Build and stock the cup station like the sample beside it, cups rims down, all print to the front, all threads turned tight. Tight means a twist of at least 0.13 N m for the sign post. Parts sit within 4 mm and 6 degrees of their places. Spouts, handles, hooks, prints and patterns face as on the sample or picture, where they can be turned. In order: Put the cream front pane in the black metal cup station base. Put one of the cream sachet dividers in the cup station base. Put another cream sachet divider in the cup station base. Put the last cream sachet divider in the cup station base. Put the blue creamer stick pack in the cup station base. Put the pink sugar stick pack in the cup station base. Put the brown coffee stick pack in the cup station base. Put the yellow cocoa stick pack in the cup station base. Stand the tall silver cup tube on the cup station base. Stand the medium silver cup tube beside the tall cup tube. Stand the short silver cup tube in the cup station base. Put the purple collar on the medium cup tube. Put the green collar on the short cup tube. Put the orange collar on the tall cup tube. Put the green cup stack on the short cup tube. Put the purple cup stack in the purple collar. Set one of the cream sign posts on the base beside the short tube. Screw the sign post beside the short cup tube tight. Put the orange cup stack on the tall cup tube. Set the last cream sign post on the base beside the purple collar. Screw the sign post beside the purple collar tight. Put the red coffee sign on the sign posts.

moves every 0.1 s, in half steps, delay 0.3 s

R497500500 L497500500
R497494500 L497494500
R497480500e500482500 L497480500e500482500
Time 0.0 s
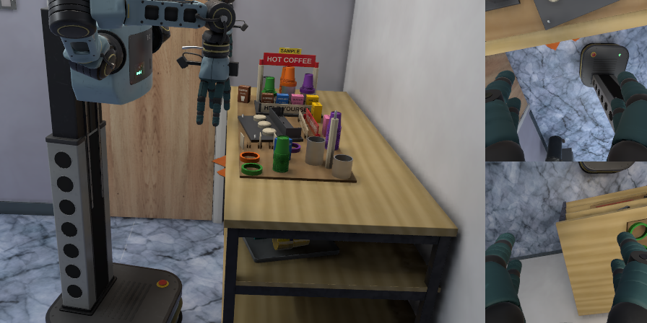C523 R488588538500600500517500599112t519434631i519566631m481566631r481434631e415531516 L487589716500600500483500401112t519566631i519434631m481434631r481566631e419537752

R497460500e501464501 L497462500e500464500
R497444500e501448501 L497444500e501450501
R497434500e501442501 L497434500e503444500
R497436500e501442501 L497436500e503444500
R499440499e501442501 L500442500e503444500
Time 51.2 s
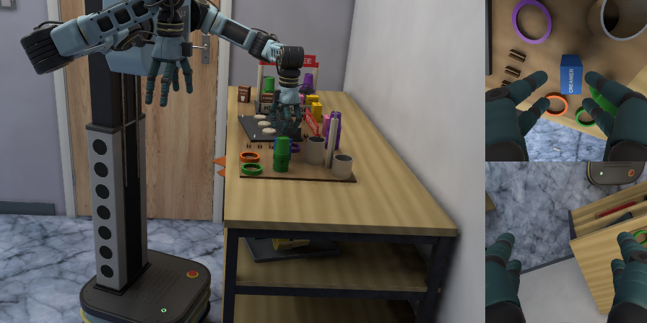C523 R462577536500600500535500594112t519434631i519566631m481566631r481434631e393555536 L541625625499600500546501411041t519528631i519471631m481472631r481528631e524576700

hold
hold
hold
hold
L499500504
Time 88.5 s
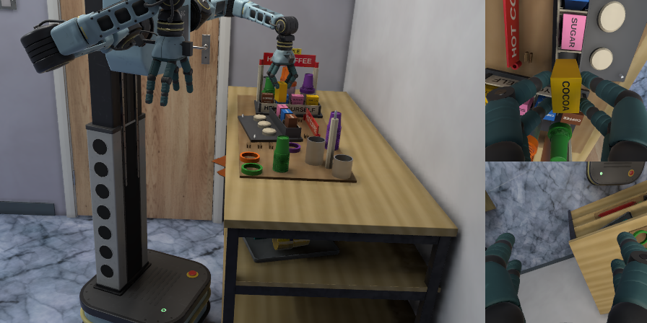C523 R462577537500600500535500594112t519434631i519566631m481566631r481434631e394555536 L544616724500600500402500480027t519521631i519478631m481478631r481522631e487547773

hold
L499500501
hold
L499508501
L497522500
L497538500
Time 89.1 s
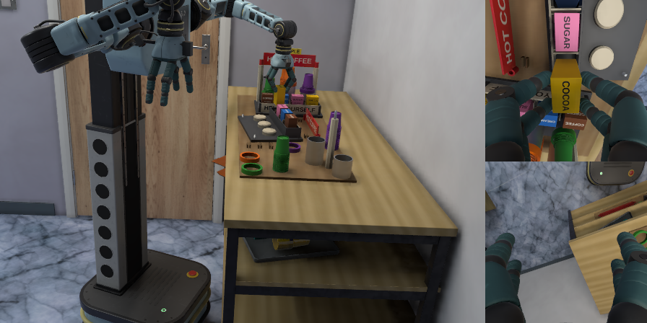C523 R462577537500600500535500594112t519434631i519566631m481566631r481434631e393555536 L544618724500600500402500483027t519521631i519478631m481478631r481522631e487547773

L497548500
L497554500
L499554501
L499548501500500500500
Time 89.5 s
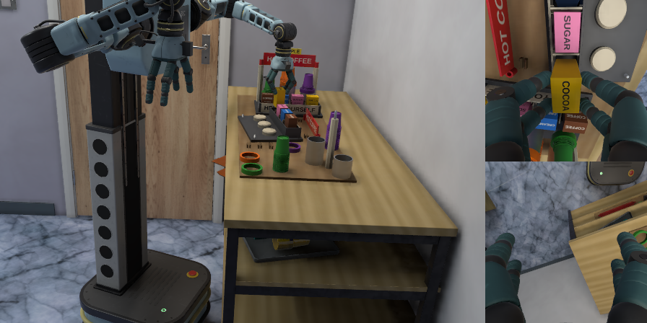C523 R462577537500600500535500594112t519434631i519566631m481566631r481434631e393555536 L544622724500600500402500483027t519521631i519478631m481478631r481522631e488548773

L499538501
L497524500
L497512500
hold
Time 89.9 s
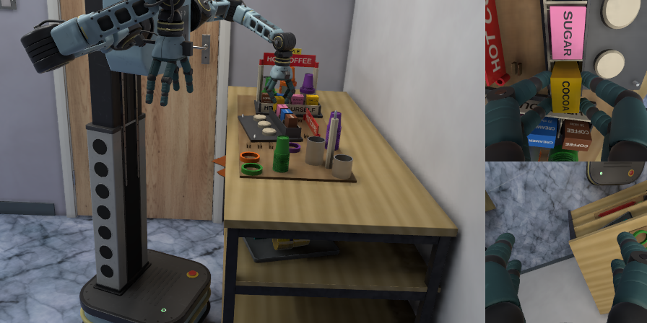C523 R462577537500600500535500594112t519434631i519566631m481566631r481434631e393555536 L544631724499600500402499483027t519521631i519478631m481478631r481522631e490551772

hold
Lt500495498i500509497m500509497r500491497
Lt500498499i500503499m500503499r500497499
Lt500501500i500499500m500499500r500501500
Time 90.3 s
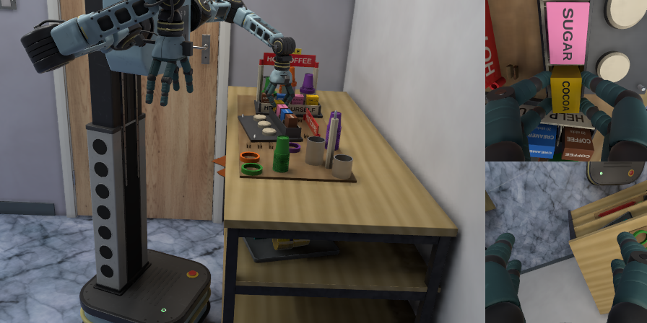C523 R462577537500600500535500594112t519434631i519566631m481566631r481434631e393555536 L544633724500600500402500483027t519521631i519478631m481478631r481522631e490552772

Lt500503500i500497500m500497500r500503500
Lt500505500i500495500m500495500r500505500
Lt500515500i500485500m500485500r500515500
Lt500512500i500488500m500488500r500512500
Li500492500
Lt500502500m500497500
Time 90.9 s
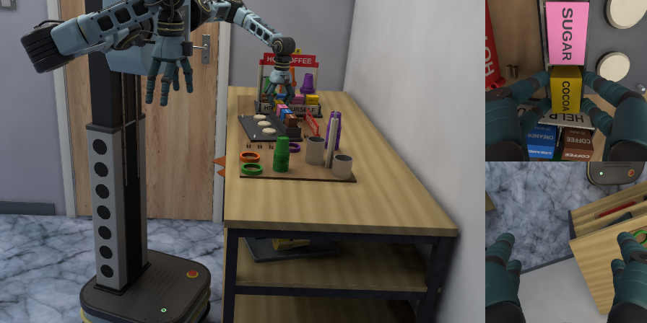C523 R462577537500600500535500594112t519434631i519566631m481566631r481434631e394555536 L544633724500600500402500483041t519529631i519472631m481472631r481528631e490552772

hold
L499496501
L499482501
L499462504500498500500
L497432511500494500500
